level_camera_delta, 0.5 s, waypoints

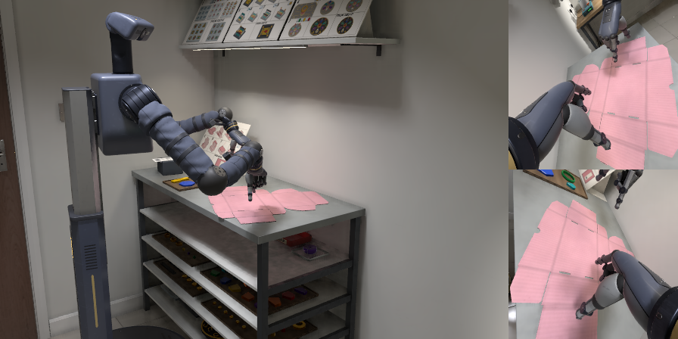R -8 528 1783, -1 100 0, 13 1 99, 72, tips 15 -12 123, 15 106 124, 6 44 74, -10 40 66, -21 39 60. L -63 449 2044, 0 100 0, -77 0 64, 72, tips 15 12 123, 15 -106 124, 6 -44 74, -10 -40 67, -21 -39 60. Base. Camera 1457, 0 23 97, 100 0 0

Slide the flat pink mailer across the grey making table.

R499517500501500500499t500500500i500500500m500500500r500499500l500500500 L493570514500533500499t500500500i500500500m500500500r500501500l501500500 B501500500
